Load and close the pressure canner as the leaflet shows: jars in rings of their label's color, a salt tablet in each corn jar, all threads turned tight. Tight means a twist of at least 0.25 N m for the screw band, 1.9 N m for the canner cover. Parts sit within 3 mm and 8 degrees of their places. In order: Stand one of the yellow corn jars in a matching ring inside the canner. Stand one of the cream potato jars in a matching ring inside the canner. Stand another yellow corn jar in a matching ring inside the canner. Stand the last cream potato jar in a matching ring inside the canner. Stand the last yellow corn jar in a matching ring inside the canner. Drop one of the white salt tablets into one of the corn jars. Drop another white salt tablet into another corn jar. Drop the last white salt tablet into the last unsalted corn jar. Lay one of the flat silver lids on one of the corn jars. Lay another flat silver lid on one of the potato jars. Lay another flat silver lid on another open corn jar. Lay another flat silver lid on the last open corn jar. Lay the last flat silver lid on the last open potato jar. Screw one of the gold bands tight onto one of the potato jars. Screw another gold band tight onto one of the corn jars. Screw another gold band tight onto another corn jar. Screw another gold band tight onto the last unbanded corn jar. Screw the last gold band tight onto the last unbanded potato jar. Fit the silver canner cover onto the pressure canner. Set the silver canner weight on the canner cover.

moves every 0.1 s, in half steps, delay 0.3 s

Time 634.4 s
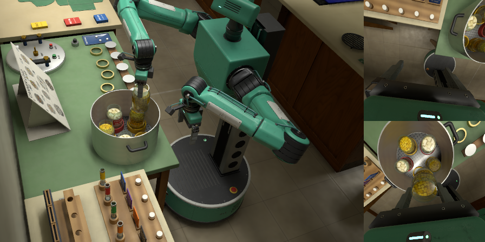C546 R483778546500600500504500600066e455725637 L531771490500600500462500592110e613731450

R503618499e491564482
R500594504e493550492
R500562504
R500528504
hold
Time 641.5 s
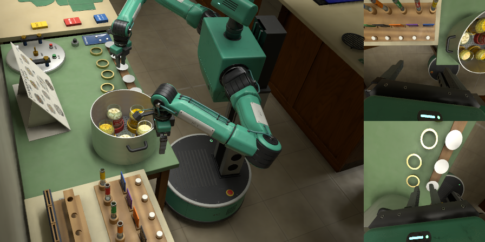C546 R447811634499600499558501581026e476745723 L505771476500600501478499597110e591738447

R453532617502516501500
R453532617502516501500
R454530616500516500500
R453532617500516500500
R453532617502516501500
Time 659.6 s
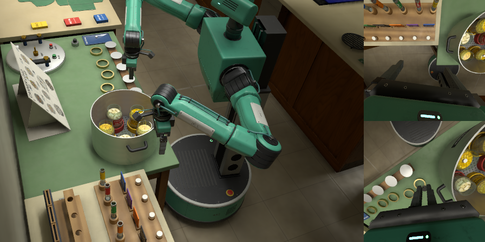C546 R467803598500600500505500400013e464734693 L505771476500600500478500597110e591738447

R542516383497510501500
R542530383498508499500
R541536385498506499500
R542542387499506502500
R538546396499506502500
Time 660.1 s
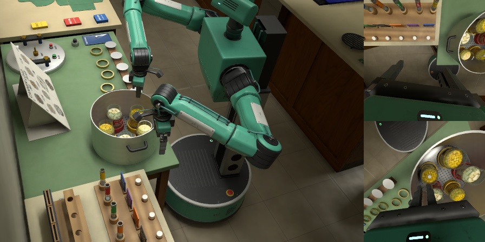C546 R478803565500600500496500400013e461731658 L506771476500600500478499597110e591738447

R527546424497506501500
R515540458
R504522486497502501500
hold
R501500503
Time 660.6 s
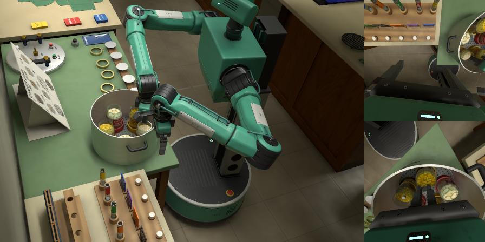C546 R488815539500600500490500400013e466739629 L506771476500600501478499597110e591737447

hold
hold
hold
R500498504
R499498506
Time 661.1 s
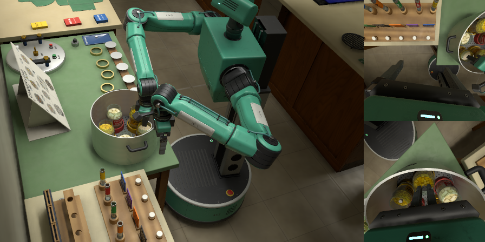C546 R488817538499600499490499401013e467741626 L506771476500600501478499597110e591737447

hold
hold
hold
R503514504
R503530504
R501538503
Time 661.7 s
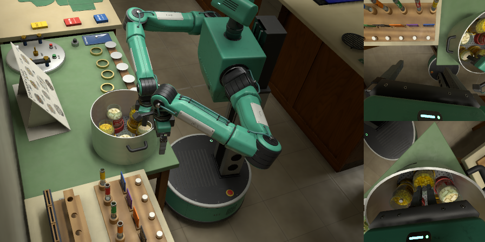C546 R488817538499600499490499400013e467741627 L505771476500600501478499597110e591737447

R501534503
R503522504
hold
hold
hold
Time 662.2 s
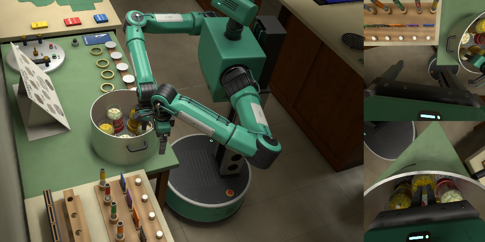C546 R488824538500600499490499401013e467745626 L505771476500600501478499597110e591737447

R504500502
R506500501
R506502501
R504502502500500500509
hold
hold
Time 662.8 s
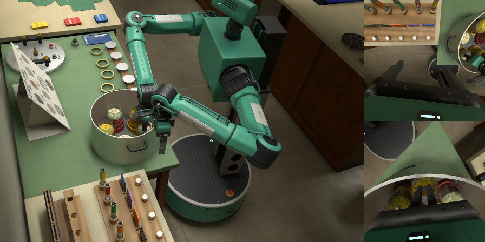C546 R489825538499600499490499401013e467745626 L505771476500600500478499597110e591737447

hold
R501494503
R501476507500494500500
R498452514500486500500
R486428540500476500500
R472416569500468500504
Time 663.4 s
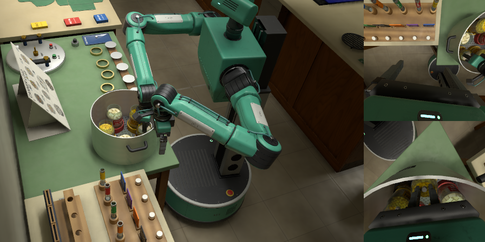C546 R489825538499600500490499401022e467745625 L505771476500600501478499597110e591737447

R460424594500468500500
R456442607500472500500
R453456615501474498500e485476617
R454464616501472498500
R453478619500468500500
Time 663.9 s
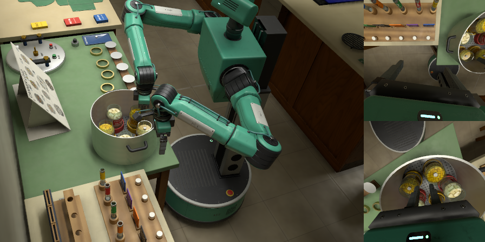C546 R483808551499600499512499401026e463736641 L505771476500600501478499597110e591737447

R450492620502466501500
R449502622503462499500
R451508618501462498500
R452518617500466500500e521522614
R453526617502472501500e527522606
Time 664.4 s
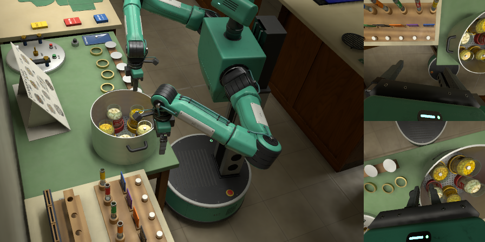C546 R470801582499600499539499408026e461733674 L506771476500600501478499597110e591738447

R451528618502476501500e534524602
R452528617500474500500
R452528617500472500500
R452530617500470500500
R452528617500470500500
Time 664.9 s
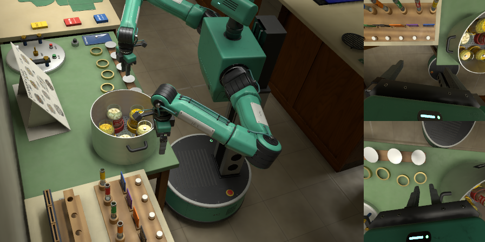C546 R456806613499600500564500423026e467739705 L505771476500600501478499597110e591738447

R452528617502470501500e549522570
R452528617502470501500e550516563
R450528616500470500500e546516553
R451528614500470500500e544518547
R452530617500470500500e542516542
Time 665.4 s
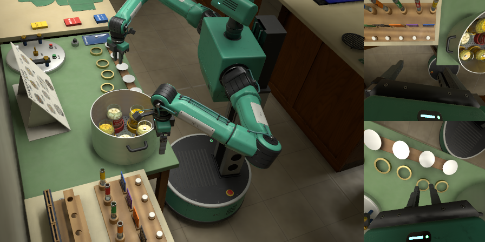C546 R442814645499600500583500444026e480747729 L505771476500600501478499597110e591738447

R452528617501470503500
R450528616501468503500
R451528614500468500500
R451528614500470500500
R451528614502470501500
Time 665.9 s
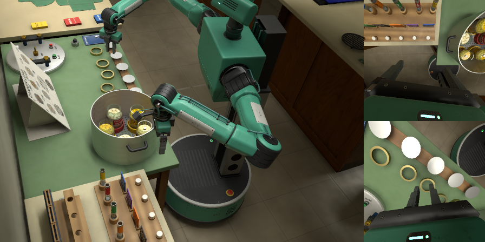C546 R428822676499600500595500468026e492752742 L505771476500600500478499597110e591738447

R453528615502470501500e502506501
R453528615499470502500
R450526616499468502500
R451528614502470501500
R450530611502472501500
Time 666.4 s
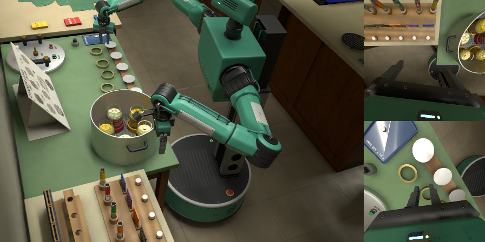C546 R415831707500600500600500496026e497755746 L505771476500600500478500597110e591738447

R450534611501474503500
R454538602501474503500
R467540575502472501500
R480536542502474501500
R492520516
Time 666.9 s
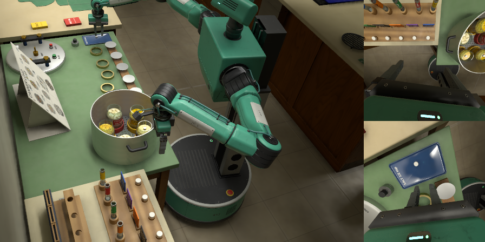C546 R401839738500600500597500523026e492760742 L505771476500600500478500597110e591738447

R499504502
hold
R501498498500498500500
hold
hold
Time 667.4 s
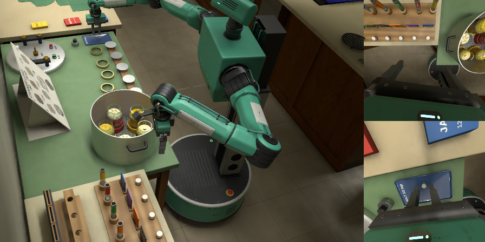C546 R396847750499600500593501538026e485766735 L505771476500600500478500597110e591738447

hold
hold
R504496497
R504496495
R504496497
hold
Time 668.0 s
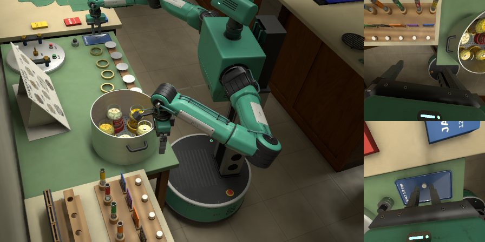C546 R396847749499600500592500539026e485766735 L505771476500600500478500597110e591738447

hold
hold
R500508500
R500518500
R501522498
R503520499
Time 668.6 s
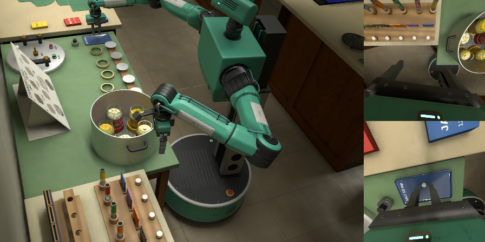C546 R396846749499600500592500539026e485766735 L505771476500600500478500597110e591738447

R502512501
R502504501
hold
R503498499499500502485
hold
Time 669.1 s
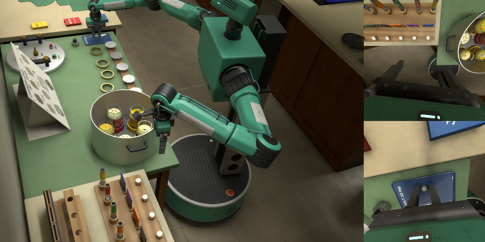C546 R396852749499600500592500539026e484769734 L505771476500600500478500597110e591738447

hold
hold
R504494497
R505476489500494500500e498482504
R508456477500486500500
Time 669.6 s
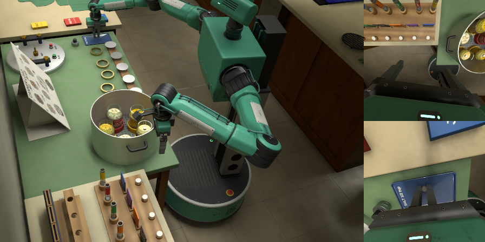C546 R396852749499600500592501539013e484769734 L505771476500600500478500597110e591738447

R514442442500480500500
R524440407501478498500
R528446385500478500500
R530458379500478500500
R530466379500478500500
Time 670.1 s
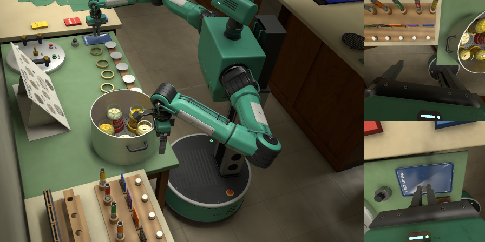C546 R398843740499600500587501549013e487763738 L505771476500600500478500597110e591738447

R529468377498478499500e491482491 Le497496501
R530466375499478497500
R531466373499476497500
R530466375500476500500
R529466377500476500500
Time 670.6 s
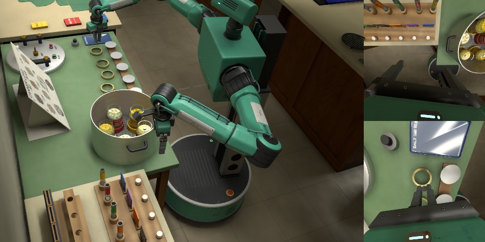C546 R405833708499600500576501565013e491757741 L505771476500600500478500597110e591738447

R529466379498478499500e466480464
R529468379498478499500
R529466377498476499500
R529468377500476500500
R529468379500478500500
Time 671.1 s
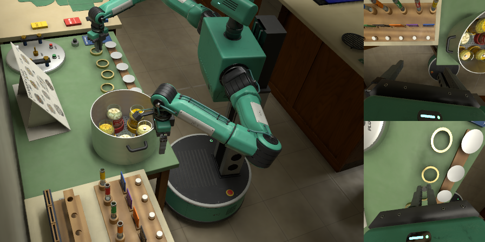C546 R413824675499600500560500580013e484753735 L505771476500600500478500597110e591737447

R529468379498478499500e455482432
R530468379498478499500e455480426
R529466379500478500500e458478420
R529468379500476500500
R528466380500476500500
